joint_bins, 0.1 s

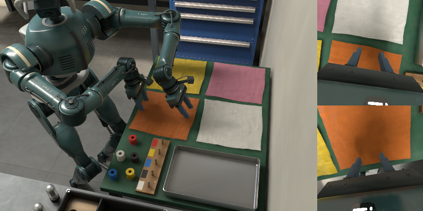R joints 82 4 -91 102 68 -87 76, 383 90 42, 24 10 -97, 38 -92 0, 52. L joints 90 32 -101 95 -121 79 -89, 570 162 47, 46 19 -87, 37 -93 0, 50. Torso joints 330. Base. Camera 1146 -659 1076, -48 53 -70, 78 63 -6

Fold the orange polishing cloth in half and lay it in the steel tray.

126 128 126 127 126 130 127 114 126 127 127 126 126 126 129 116 128 128 128 128
